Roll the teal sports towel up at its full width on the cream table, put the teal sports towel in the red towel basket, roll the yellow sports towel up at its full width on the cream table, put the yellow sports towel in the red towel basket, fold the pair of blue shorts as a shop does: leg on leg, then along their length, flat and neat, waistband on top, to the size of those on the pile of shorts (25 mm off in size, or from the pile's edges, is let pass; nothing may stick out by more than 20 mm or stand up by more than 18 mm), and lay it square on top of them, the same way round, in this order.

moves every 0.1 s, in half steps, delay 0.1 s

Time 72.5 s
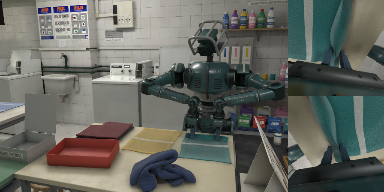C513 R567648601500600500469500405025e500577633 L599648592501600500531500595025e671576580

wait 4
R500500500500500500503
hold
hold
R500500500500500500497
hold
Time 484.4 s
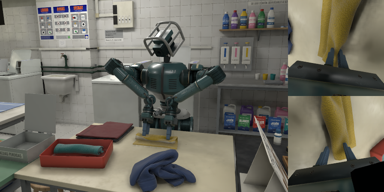C513 R497646604487591461472459413040e448545628 L528646590487590459528543586013e591553586

R497506496496500501490
R500502498494500503490
R500502500498500500490
R500502502500500500491
R498502502502500500492
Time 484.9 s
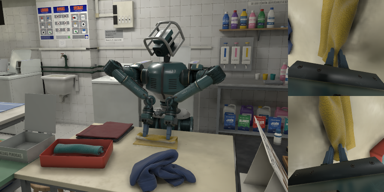C513 R497647603487590459472457414016e447546628 L528646590487590459528543586013e591553585

R500502502502500500493
R500504502502500500493
R500504502500500500493
hold
hold
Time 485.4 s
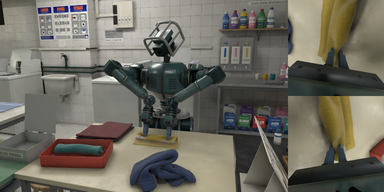C513 R497646602487590459472457414012e446546628 L528646590487590459528543586013e591553585

hold
R501504506506500499500 L503506504506498499500
R502504512512500498500 L506504509512498496500
R506502521517500495500 L510502523517500495500
R511498531523500492500 L514502534521500492500
R514498536525500492500 L517500542525500492500
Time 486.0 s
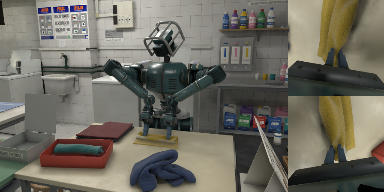C513 R497646605489593466472465411012e445545630 L529645592489594466528535589013e592552586

R513498532527500491500 L517498540527500491500
R508496521529500491500 L512500524529500491500
R503496508533500489500e481502509 L506498509533500489500
R502496502535500488500e479508508 L502498502535500488500
R502494500535502488500 L502496500535500488500
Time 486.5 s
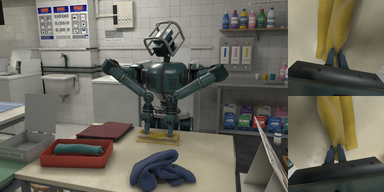C513 R499645610495599487470486405012e442545631 L531644598496599487530514594013e595551586

R500494500533502489500 L502496500535500490500e502510498
R500494498533500489500 L500494498533500490500
R500494498531498489500 L499494496529500491500
R499496494527500489500 L497496496527500491500
R497496492525500490500 L497498494527500491500
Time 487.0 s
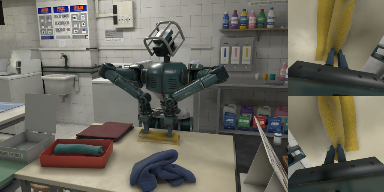C513 R499643610505598519470519406011e437553631 L531643598506598518530481594012e595555586

R497496492525500492500 L497498492525500492500
R497496492525500492500e509524490 L499496492525500492500
R497498492523500492500 L499496492525500492500
R496498488523500492500 L498498488523500492500
R495498485523500492500 L495498485523500492500
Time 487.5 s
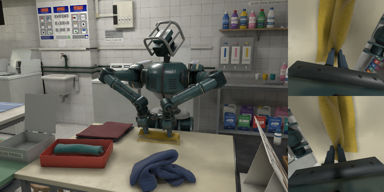C513 R499642608512592537472539412011e438559630 L531642596512592537528461588012e592560585

R495498483523500492500 L495498483523500492500
R493498481523500492500 L495500481523500492500
R490504475525500492500 L494504475525500492500
R489508469525500492500 L491508469525500492500e450534502
R492512475519500495500e540532483 L491510473517500495500
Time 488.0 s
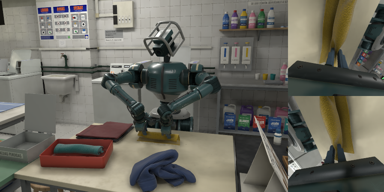C513 R497641603518581556475559423011e443568627 L529642591518581556524441577011e584568584

R493510483510500496500 L495508483510500496500
R494510489504500499500 L498508488
R496512490504500499500 L498510490504500497500
R497508492 L499506492
hold
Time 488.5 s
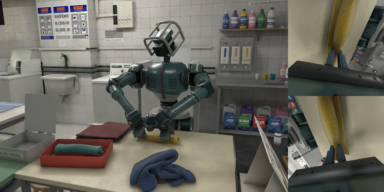C513 R496644598520574564477567430010e450574624 L528644586521574564522433571011e577573585

hold
hold
L499500494498500502510
L498498490498500502511
L496496488494500503500
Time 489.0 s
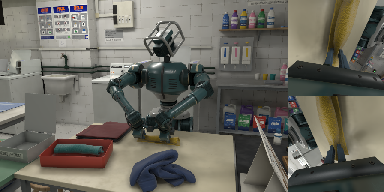C513 R495644598520574564477568430011e450574624 L527644585520574564523433571023e576573585

L496494488492500501500
L496490488485500505500
L496488488481500507506
L496486487477500508500
L496486487477500506500
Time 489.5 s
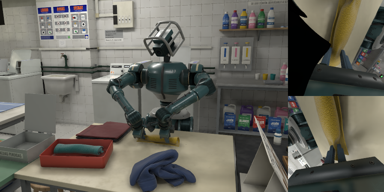C513 R495644598520574564477568430010e450574624 L526641582516583553525445579029e580568584

L497484492477500508500
L498484498477500508505
L500484500475500508500e529458503
L500482500475500508500
L500482500477500508500
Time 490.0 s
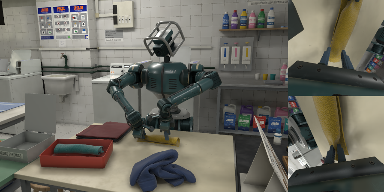C513 R495644598520574564477568430010e450575624 L526637581510594533529466589034e587558585

L500484502477500508504
L503488508473500509500
L505492515471500509500
L507496519471500509500
L507496519473500509505e518464511
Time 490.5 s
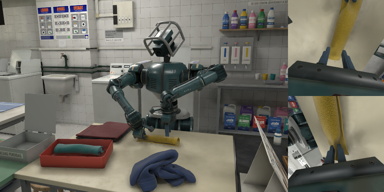C513 R495644598520574564477568430010e450574624 L527634583503599512530488595038e593551586

L507494519471500509500
L505494519471500509500
L505498519475500508500
L505500517477500508503
L505502515477500508500
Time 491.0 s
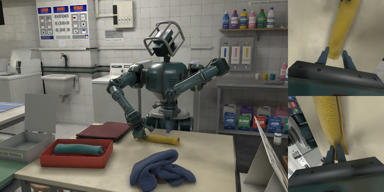C513 R495644598520574564477568430010e450574624 L529633588496599487530514594046e597543589

L504502513477500506500
L504502513479500506500
L504502513479500506500
L504500510487500504500
L501500504496500501503
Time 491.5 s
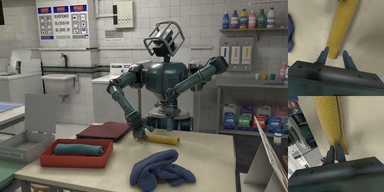C513 R495644598520574564477568430010e450574624 L530634592490594468529534590046e596541589

L500500498500500500500
hold
hold
hold
R499498494500500500510
R496496488498500500512
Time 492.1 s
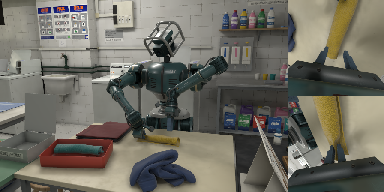C513 R495644598520574564477567430010e450574624 L530634592489594467529534589049e595541589

R496494487494500501500
R496492487490500504500
R498488488485500505500
R498488488481500507505
R496486488479500508500
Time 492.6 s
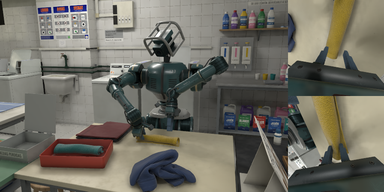C513 R494643594519578559476562425023e449572624 L530634592489594467529534589049e595541589

R496486488477500508503
R497486492477500508500e478460512
R500484498477500508503e480458511
R502484500477500508500e482456513
R502482500475500508500
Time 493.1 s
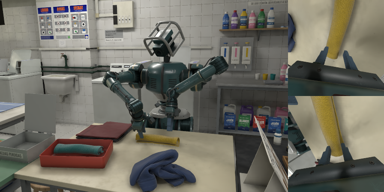C513 R494638592512591540472542413034e443560627 L530634592489594467529534589049e595541589

R500482500475500508500
R500484502475500508504
R503490508475500508500
R507492515473500511500
R507494519471500511500
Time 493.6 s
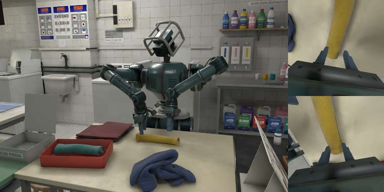C513 R494635593506598520471521407038e440552630 L530634592489594467529534589049e595541589

R507496519471500511504
R509496519471500509500e506454513
R509494519473500509500
R507496519475500508500
R507500517477500508504
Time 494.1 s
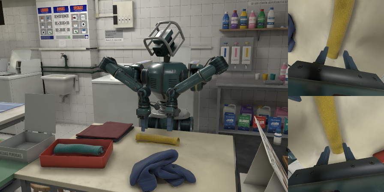C513 R496634598498600494470494405042e440541634 L530634592489594467529534589049e595541589

R507502517477500508500
R507502517477500508500
R507502517477502508500
R507500515479502508500
R503500508487500504500
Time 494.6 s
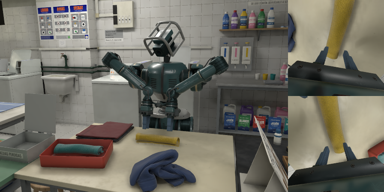C513 R498634603491596473471472409046e445534634 L530634592489594467529534589049e595541589

R500500502494500501503
R498500500500500500500 L500500500
hold
R500500500
hold
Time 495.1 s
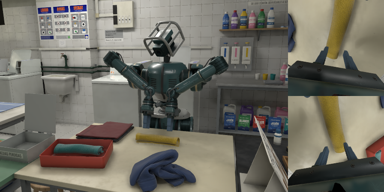C513 R498634604490594467472466410049e447533634 L530634592489594467529534589049e595541589

hold
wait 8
R498508488508500499514 L498508490508500497515
R494516477513500496529 L495514483515500495529
R493520471517500493500 L494520477519498495500e495508497
R494522475517500493517 L494520479517498495522
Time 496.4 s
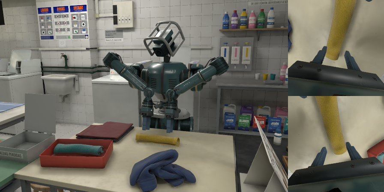C513 R497636601491596473471472408067e446535634 L529636590491596474529527592063e596542589

R495530483515500495500e498526488 L495530485515500495500
R496540490513500496500e504530485 L499540492513500496506e496540487
R499544494512500496500e502536486 L499546494512500496500e494544487
R497542496510500496489e494548487 L499542496510500496487
R497528496506500499500e492536491 L499528496
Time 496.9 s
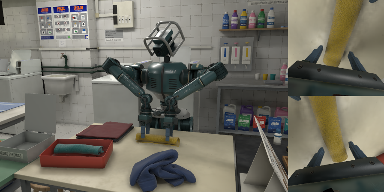C513 R497646597496599487470486406076e444546630 L528646586496599487530513595077e593550586

R498512498502500500479 L500512498502500500478
R500504498 L500504498
R500504498500500500483 L500502498500500500482
Le504510499
R500502500500500500490 L500502500500500500490
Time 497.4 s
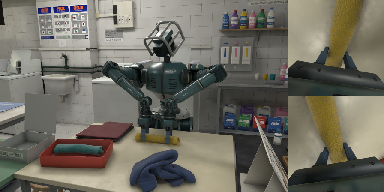C513 R496648596496599488470487405043e443548629 L528648586496599488530512595043e593552586

R500502500500500500490 L500504500500500500490
R500502500500500500493
L500502500500500500497
R500502500500500500490 L500502500500500500490
R498502500500500500490 L500502500500500500490
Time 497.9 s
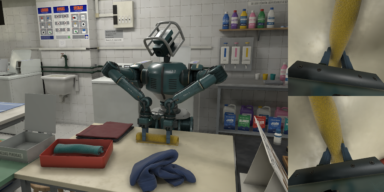C513 R497648596496599488470487405024e443549629 L528648586496599488530512595025e593553586

R498502500500500500490 L500502500500500500490
hold
hold
hold
R498502500500502500490 L502502498500500500490
R498502500500502500490 L502502498500500500490
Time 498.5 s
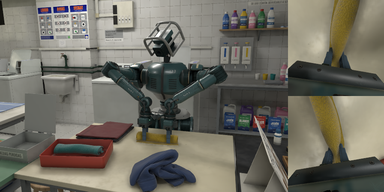C513 R497648597496599488470487405020e443549629 L528648586496599488530513595021e593553586

R498502498500500502491 L502502498500500498491
R498504498500500502491 L502502500500500498491
R498502500500500502492 L502502500500498500491
R498502500 L502502498500498500500
hold
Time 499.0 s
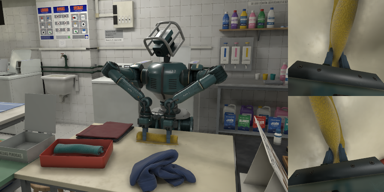C513 R497648597496599488470487406017e443549629 L528648586496599488530512595019e593553586

hold
hold
R497486496500500500500 L500486498
R497470494 L500470498498500500500
R499458494498500500500 L499460496496500501492
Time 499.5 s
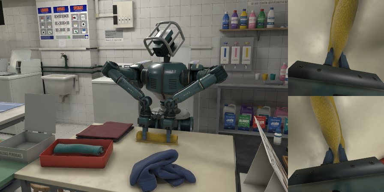C513 R496647596496599488470488405016e443548630 L528646586496599488530512595016e594553586

R501456494496500501500e500470510 L497458494496500501492
R497456484494500501500e498466512 L494456487494500501492
R492456477492500503500 L492454479492500501500
R489456473490500504500 L491454473490500502500
R491454471490500504500 L491454471490500504500
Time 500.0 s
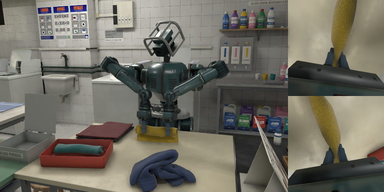C513 R495635592495599484470483406016e442541633 L527635582495598483530517594015e596546588

R491454471490500504500 L491454471490500504500
R491454473490502504500 L491456471490498504500
R491454473490502504500 L491456473488498504500
R492456475490500504500 L492458475490500502500
R493474483 L495472483494500501500
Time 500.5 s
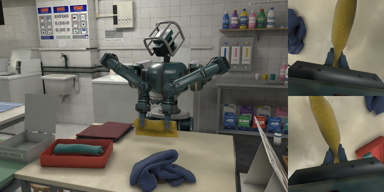C513 R493624585492597476470474408015e441536636 L524623575492597475529526592015e598541590

R497490492496500501500
hold
L500500500498500500500
hold
hold
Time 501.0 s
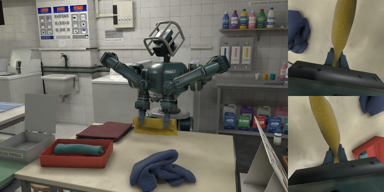C513 R493621584491596474471472408015e441535637 L524621574492596474529528592015e598540590

hold
hold
hold
B501498500
B501494500
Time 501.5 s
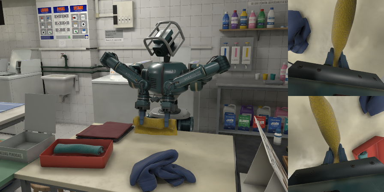C513 R493621584491596474471472408015e441535637 L524621574492596474529527592015e598540590

B502488499
B503482499
B505477498
B505473498
B506469498
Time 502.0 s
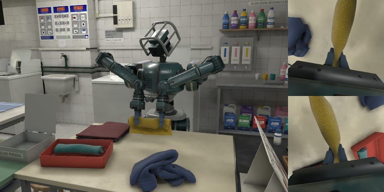C513 R482621585491596474470472409015e431535638 L514621575492596474530527591015e588540591

B506466498
L500500500 B507464498
B507463497
B507462497
B507462498
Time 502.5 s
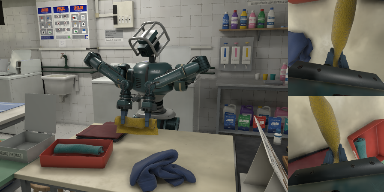C513 R465621588491596474470472409015e415535641 L496621577492596474531527591015e572540593

B507463498
R500500500 B507466498
Re504494501 B506469498
B505473498
B504477498
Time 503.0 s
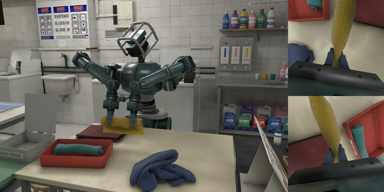C513 R446621590491596474469472409015e397534644 L477621580492596474531527591015e553540595

B504482499
B503487499
B501493500
hold
hold
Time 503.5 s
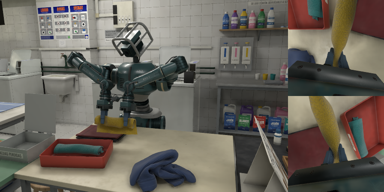C513 R438621592491596474469472409015e388534646 L469621581492596474531527591015e544540596

hold
hold
hold
hold
R481496493498496500500 L481496495496496501500
R461494484496494501500 L464494492494492501500
